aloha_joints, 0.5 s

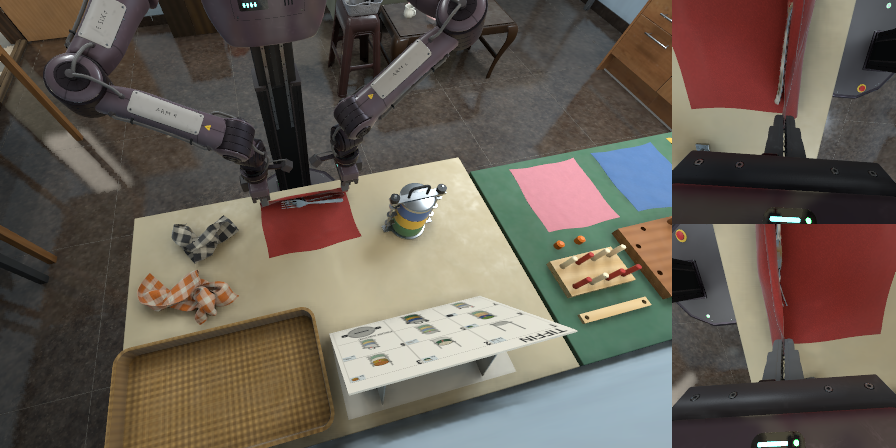R joints 66 35 -105 102 -65 -25 65, 363 -117 63, 0 0 -100, 100 -1 0, 2. L joints 78 31 -121 104 -56 -18 69, 365 128 63, 0 1 -100, -100 1 0, 2. Torso joints 845. Base. Camera 935 -48 844, -49 13 -86, 24 97 1
[1.366, 0.549, -2.103, 1.807, -0.982, -0.316, 1.203, 0.02, 1.153, 0.604, -1.825, 1.779, -1.142, -0.436, 1.130, 0.02, 0.845, 0.000, 0.000, 0.000]

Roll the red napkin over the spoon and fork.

[1.340, 0.517, -2.102, 1.709, -0.956, -0.288, 1.150, 0.00, 1.139, 0.572, -1.825, 1.679, -1.106, -0.413, 1.062, 0.01, 0.845, 0.000, 0.000, 0.000]
